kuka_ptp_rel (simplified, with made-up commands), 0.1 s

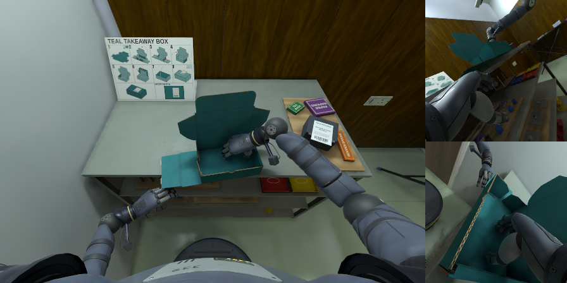R joints 30 30 -42 92 -111 70 119, 491 -98 817, 13 1 -99, -4 100 1, 61, tips 14 9 124, 19 87 125, 4 84 125, -13 85 122, -27 87 109. L joints -17 13 10 76 109 -70 -117, 348 183 696, 38 -59 -71, -39 59 -71, 70, tips 15 -4 124, 21 -89 125, 4 -89 125, -12 -90 122, -27 -92 108. Torso joints 736. Base. Head 0 54. Camera 121 0 1438, 59 0 -81, 0 -100 0

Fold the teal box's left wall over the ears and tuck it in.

R: GRIP(58.3)
L: PTP_REL {A1 -0.98, A2 0.38, A3 -0.04, A4 3.80, A5 -0.62, A6 1.10, A7 2.95}
L: GRIP(70.4)
